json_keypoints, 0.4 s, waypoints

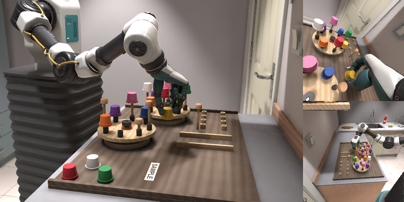R 609 -311 105, 0 0 -100, 51 86 0, 24, tips 15 25 124, 24 65 125, 6 64 126, -10 41 61, -21 40 55. Base. Camera 866 -1086 350, -36 90 -26, 93 37 0
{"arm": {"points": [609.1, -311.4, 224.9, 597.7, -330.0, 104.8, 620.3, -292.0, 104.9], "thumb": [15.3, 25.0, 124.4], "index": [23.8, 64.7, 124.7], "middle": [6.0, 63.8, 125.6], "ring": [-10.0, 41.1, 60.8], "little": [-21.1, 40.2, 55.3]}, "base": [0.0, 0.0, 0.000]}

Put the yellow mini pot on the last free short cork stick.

{"arm": {"points": [590.1, -339.2, 300.1, 580.7, -350.0, 180.1, 599.7, -327.8, 180.1], "thumb": [16.3, 32.2, 123.5], "index": [23.6, 64.0, 125.1], "middle": [6.0, 58.9, 124.4], "ring": [-10.1, 41.6, 60.0], "little": [-21.1, 40.4, 54.3]}, "base": [-0.1, 0.1, 0.000]}
